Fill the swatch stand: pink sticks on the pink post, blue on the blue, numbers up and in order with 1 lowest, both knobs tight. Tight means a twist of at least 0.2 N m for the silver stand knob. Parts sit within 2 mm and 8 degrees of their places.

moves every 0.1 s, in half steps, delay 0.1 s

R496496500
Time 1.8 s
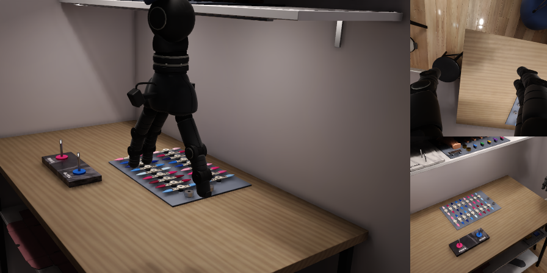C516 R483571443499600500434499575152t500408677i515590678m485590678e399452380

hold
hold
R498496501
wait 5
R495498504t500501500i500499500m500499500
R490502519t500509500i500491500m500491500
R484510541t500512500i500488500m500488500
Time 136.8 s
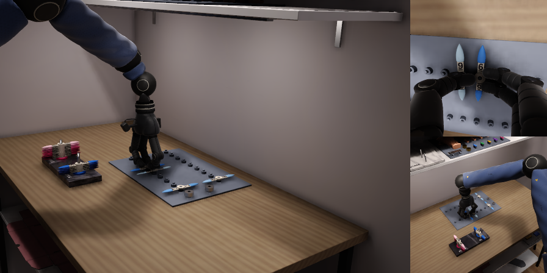C516 R459627591505600492443510581010t500483658i515516660m485515659e407496506

Rt500502499i500498499m500498499
hold
R497492499
R497486499
R497478499t500502499
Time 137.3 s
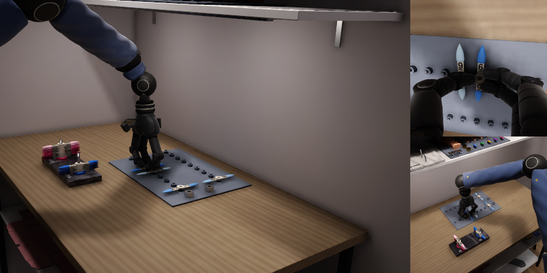C516 R459626591505600492443510581009t500483658i515515659m485515659e407496506

R495472498t500503499i500497499m500497499
R487466494
R474462489
R452456480t500504498
R432452473500498500500i500497499m500497499
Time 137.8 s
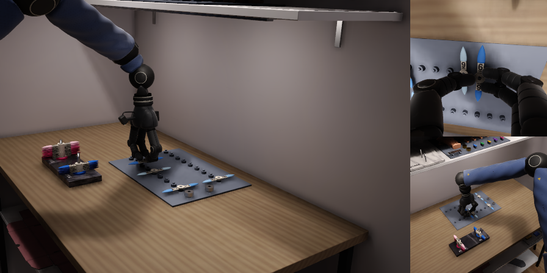C516 R454618589506600492443510581009t500483658i515515659m485514659e404491500

R419446469
R417446468t500505498i500496499m500496499
R414448467499498503500t500505497
R412456468499496503500
R407472465t500505497
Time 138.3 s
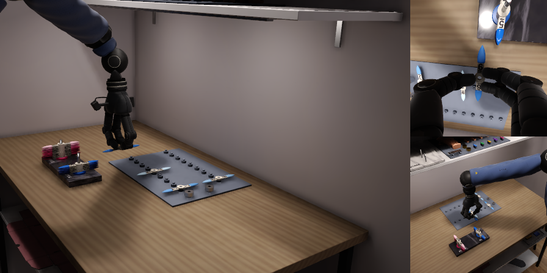C516 R435607581506600493441509580009t500483658i515515660m485514660e400484485

R404490464t500504498
R409502465499498503500i500497498m500497498e497498465
R417506468i500497499
R437510477t500503498i500498499m500498499
R460514486
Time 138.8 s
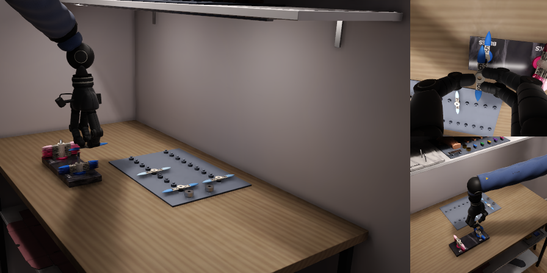C516 R411606572506600493440510579009t500483659i515515660m485514660e398482475

R482510492t500502499
R492502497i500499499
hold
hold
R497500499
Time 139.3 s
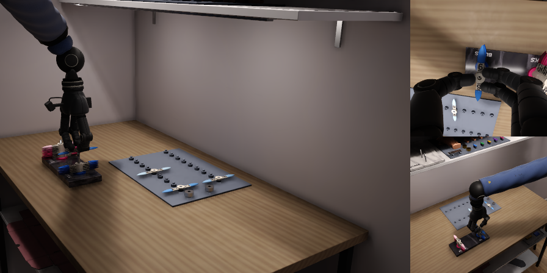C516 R409608572505600492440509579009t500483659i515515660m485514660e399483475

R497504499
R497506499
R497508499
R497516499
R497526499
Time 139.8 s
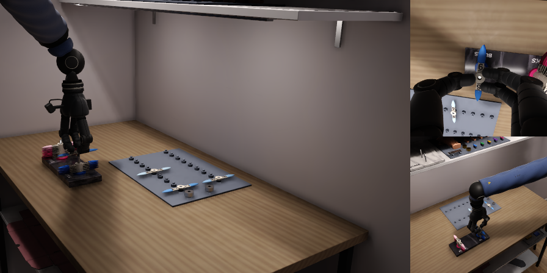C516 R409611571505600492440509579009t500483659i515515660m485514660e400484475

R497532499
R497530499
R497518499
hold
Rt500503498
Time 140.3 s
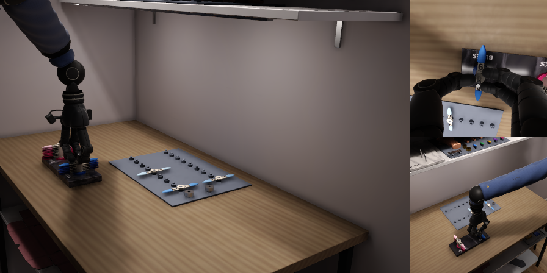C516 R409617572505600492440509579009t500483658i515515660m485514660e402487477

Ri500498499
Rt500502499i500498500
R497498499500502500500t500501500i500499500m500499500
R497498499501504497500t500499500i500501500m500501500
Rt500497500i500503500m500502500
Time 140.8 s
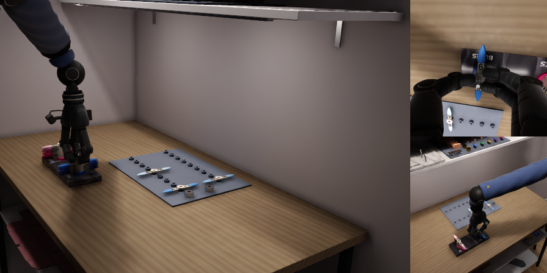C516 R409617572505600492440509580009t500483659i515515660m485514660e402488477

R497494499500502500500t500496500i500504500m500504500
R499478498t500495500i500505500m500505500
R499460498i500504500m500505500
R503442497
R515438494
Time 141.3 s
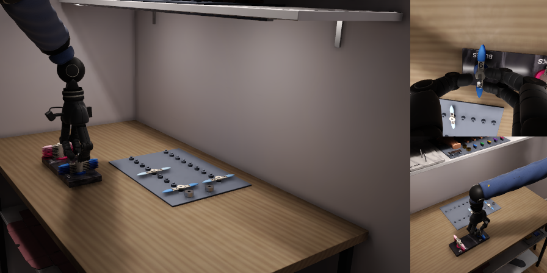C516 R409612571506600492441509580020t500478658i515520660m485520660e400485475

R548460486
R581490477
R599510474
R601514473
R597518473
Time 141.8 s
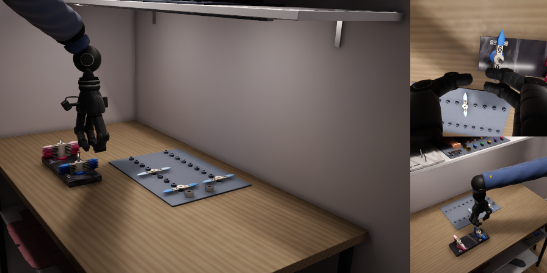C516 R427607567505600493441509580021t500477658i515521660m485521660e401486471

R596520471e516522502
R597524473501502497500e518522508
R599522472
R599522472
R597524473499500498500
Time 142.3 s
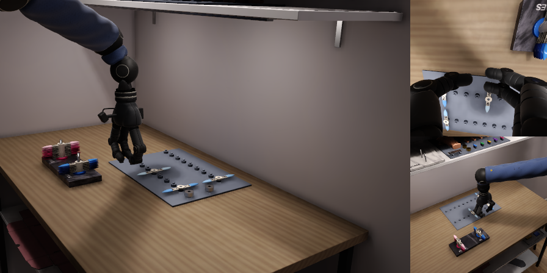C516 R453613560504600493442508581021t500477658i515521660m485521660e405492472

R597524473
R597524473
R593524474
R583526476
R560524483
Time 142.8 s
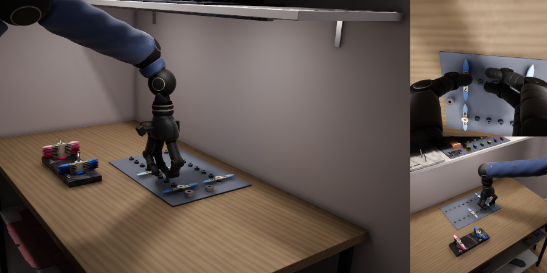C516 R479621554504600493442508581021t500477658i515521660m485521660e410498478

R539520489
R517516493
R504512499
R497508499
hold
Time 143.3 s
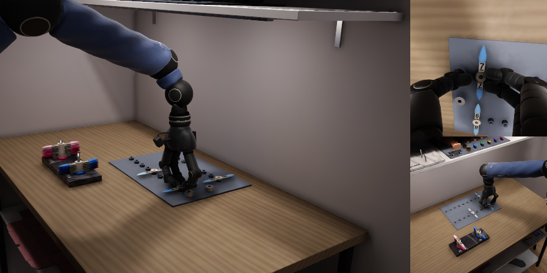C516 R486626552505600493442509581021t500477658i515521660m485521660e412502479

hold
hold
R498498501t500506501i500495500m500495500
R497500503
Rt500505500i500495500m500495500
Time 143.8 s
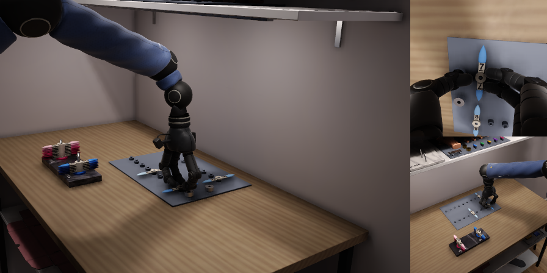C516 R486627552505600493442509581014t500481659i515518660m485518660e412502480

Rt500500499i500499499m500499499
R497498499t500501498i500498498m500498498
Rt500502498
Rt500503499i500497499m500498499
Rt500503499
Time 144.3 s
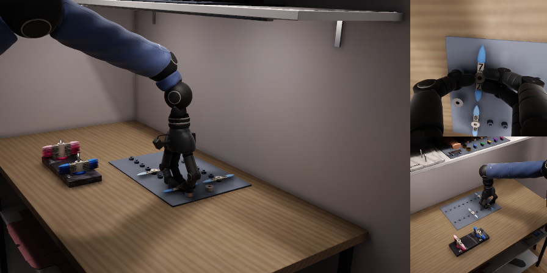C516 R486627553505600493442509581010t500483658i515516659m485516659e412502480

R497492499t500504498i500497499m500497499
R497486499i500496499m500496499
R497478499t500505498
R496472500
R480468504i500495498m500495498
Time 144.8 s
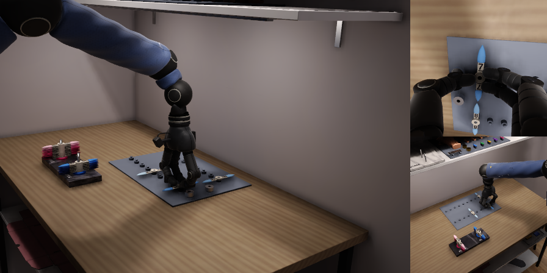C516 R486625553505600493442509581010t500483658i515516660m485516660e411501479

R458466508e488482496
R429466515e484478487
R404468523e486480480
R392470527e488482479
R389470528501498502500e487482484
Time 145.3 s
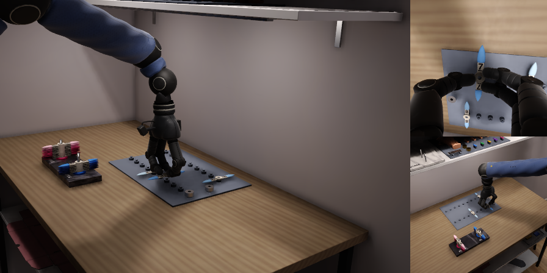C516 R467616557506600493442509581010t500483658i515515660m485515660e406494474

R388470527e487482488
R388470527501498502500
R386470527
R387472529499498503500
R387472529499498503500
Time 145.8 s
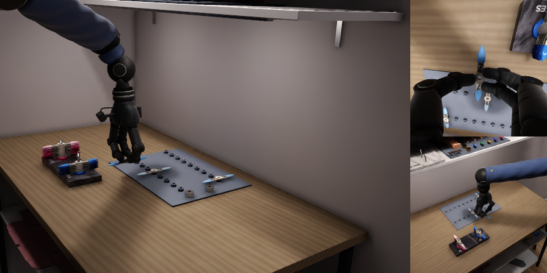C516 R438609564506600493441509580010t500483658i515515660m485515660e402488470

R389472528499498503500
R390480526501498502500
R396490526e492490514
R420504521e500498515
R448512514e506506515
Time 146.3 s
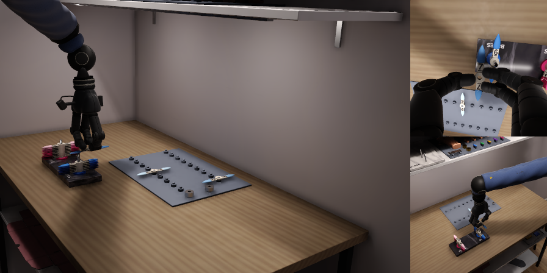C516 R414606570507600493440510579010t500483658i515515660m485515660e398483473

R474510506
R489504500
hold
R497496499
hold
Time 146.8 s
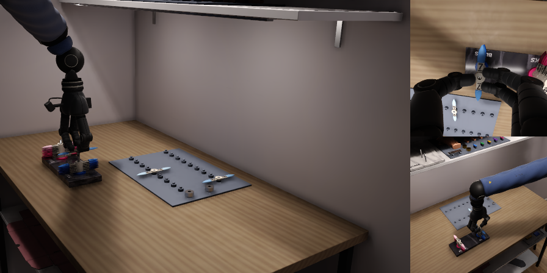C516 R409608571506600493440509579010t500483659i515515660m485515660e399484474

hold
R497500499
R497502499
R497506499
R498508501
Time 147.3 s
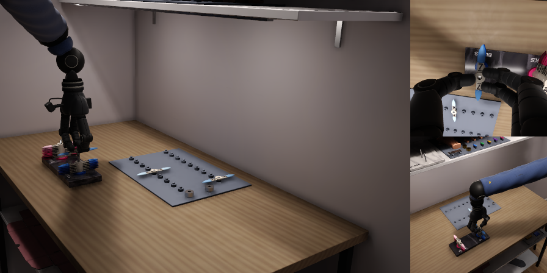C516 R409609572505600493440509579010t500483659i515515660m485515660e399484474

R498516501
R497522499
R497526499
R497524499
R497514499
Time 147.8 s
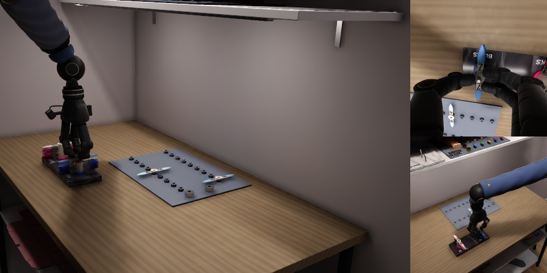C516 R409615572505600493440509579010t500483659i515515660m485515660e402487476

hold
hold
hold
R497498499500502500500t500503498i500497499m500498499
R497498499500504500500t500501500i500499500m500499500
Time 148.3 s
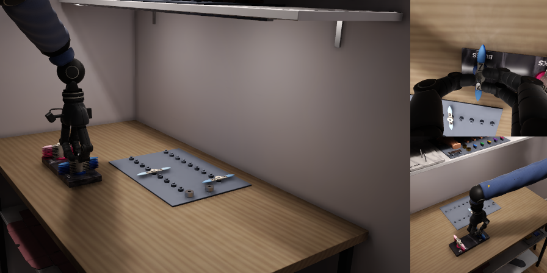C516 R409616572505600493440509580010t500483658i515515660m485515660e402488476

Rt500498500i500501500m500501500
R497494499t500497500i500503500m500503500
R497476499t500495500i500505500m500505500
R502456499i500505500m500505500
R519446499t500497500
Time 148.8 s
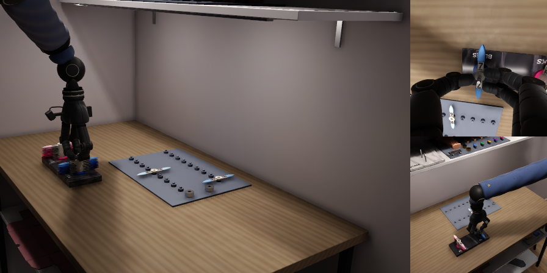C516 R410612572505600493441509580018t500479659i515519660m485519660e401486475

R542450498
R577472498
R600498497500502500500
R613514499
R613516499
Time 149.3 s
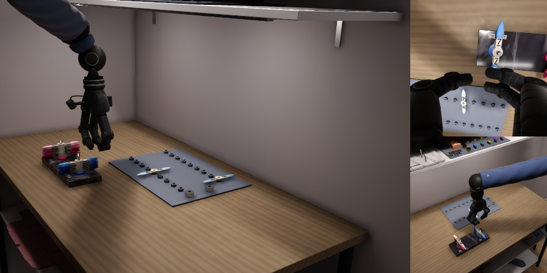C516 R433608572504600493442508581021t500477659i515521660m485521660e401486476

R613516497501500497500e518518529
R611516498
R613516497501500497500
R613518499
R615518498501500497500
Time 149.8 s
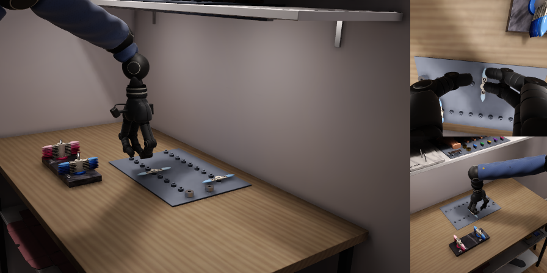C516 R460612572503600493442507581021t500477659i515521660m485521660e405491485

R613518499
R613516499
R611516499502502499500
R611516499
R613518497
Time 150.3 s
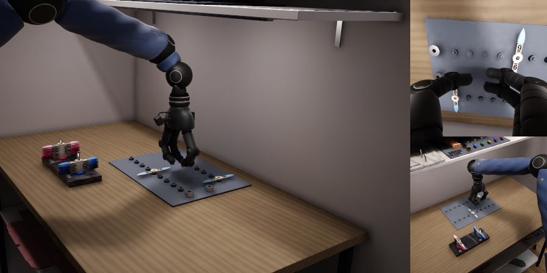C516 R490618572502600494442506581021t500477659i515521660m485521660e410499501

R608520496
R601522499e514560585
R575522501e509552567
R548520501
R523518498
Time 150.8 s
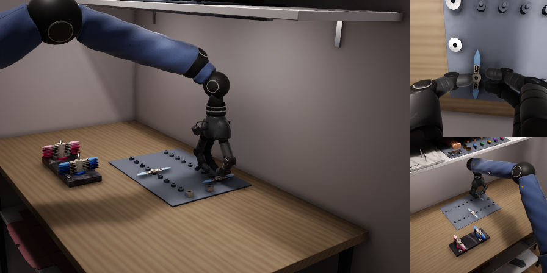C516 R513624572502600494442506582021t500477659i515521660m485521660e412510518

R506514498
R497508499
hold
hold
hold
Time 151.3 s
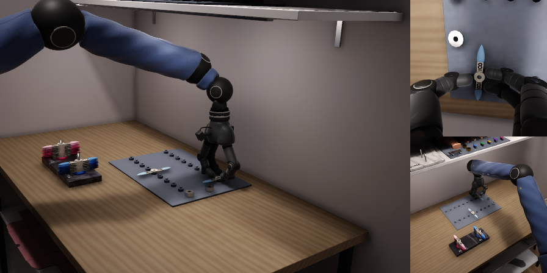C516 R514627572503600494442506581021t500477659i515521660m485521660e413512518

R497498497t500507500i500495500m500495500
R499500496
Ri500495500m500495500
Rt500499500i500499500m500499500
Rt500501499i500498499m500499499
Rm500498499
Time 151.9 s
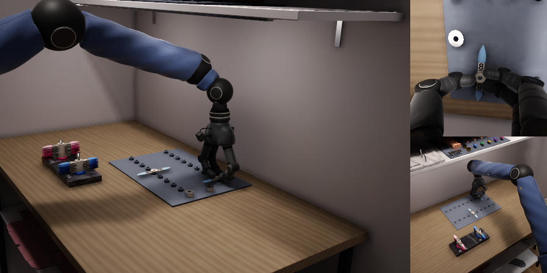C516 R514627572503600494442506582011t500483659i515517660m485516660e413512518

Rt500503499i500497499
Rt500503498i500497499m500497499
R497492499t500504498
R497486499
R497476499i500496498
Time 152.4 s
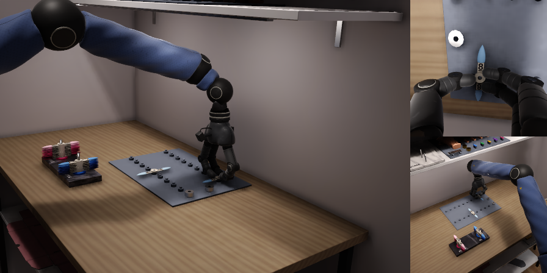C516 R514627572503600494442506582010t500483658i515516660m485516660e413512518

R493470498
R480470499
R463470497
R435472498
R411474498
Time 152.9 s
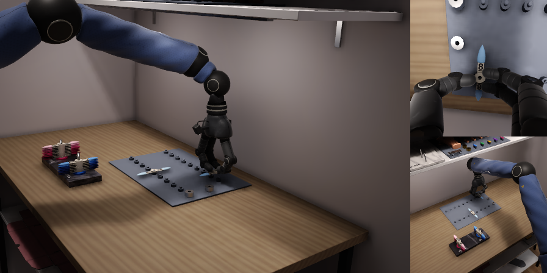C516 R509620572503600495442506581010t500483658i515516660m485516660e411505512

R397476500500498500500
R392478499t500505498m500496498
R392478499t500505497i500495498m500495498
R392478499t500506497
R392478499
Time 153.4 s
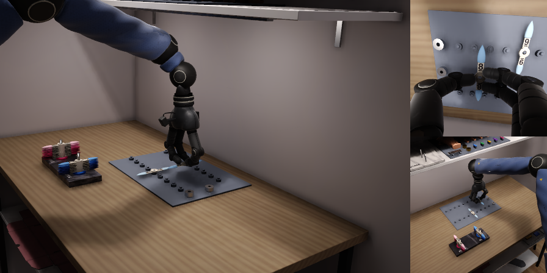C516 R483615572505600495441507581010t500484658i515516660m485516660e407494493

R393476501501498502500
R392476499
R392476499e485480467
R390478500500498504500
R393478501
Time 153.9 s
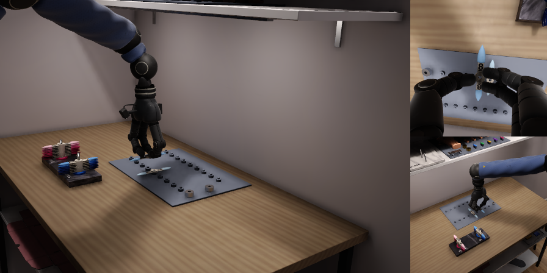C516 R453609572505600496440506580009t500484659i515516660m485516660e402487480

R393478501t500505497
R393478501
R390480500499498503500
R392484499
R397494500
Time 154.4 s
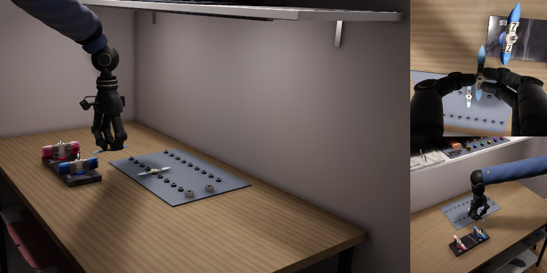C516 R428605571505600495439507579009t500484659i515516660m485516660e399483473

R406504500
R427514501
R451516502e506506504
R477510501
R491500499t500503498i500497498m500497498
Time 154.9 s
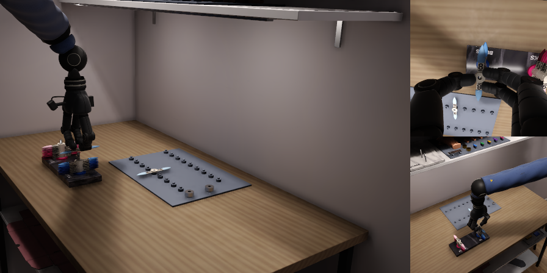C516 R410608572504600495439507579009t500484659i515516660m485516660e398483472

hold
hold
R497500499t500504498m500497499
R497502499
R497508499
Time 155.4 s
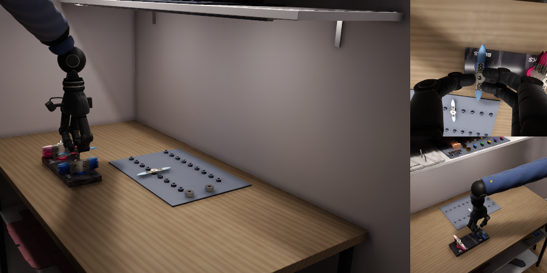C516 R409608572503600495439506579010t500483659i515516660m485516660e399483472

R497510499
R497508499
hold
hold
hold
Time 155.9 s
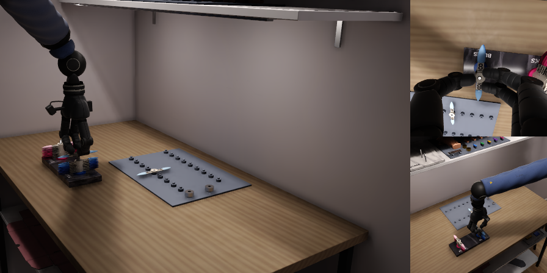C516 R409610572503600495439506579010t500483659i515516660m485516660e400484473

R497498499
R499504498
R499516498
R497524499
R497516499
R497504499
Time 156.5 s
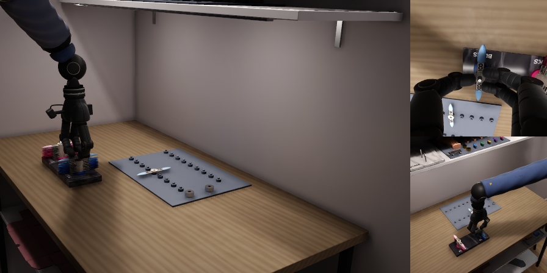C516 R409614571503600495439506579010t500483659i515516660m485516660e401486474

hold
hold
R497496499502502499500t500502499i500498499m500498499
R497496499502506499500t500500499i500499500m500499500
Rt500498500i500502500m500502500
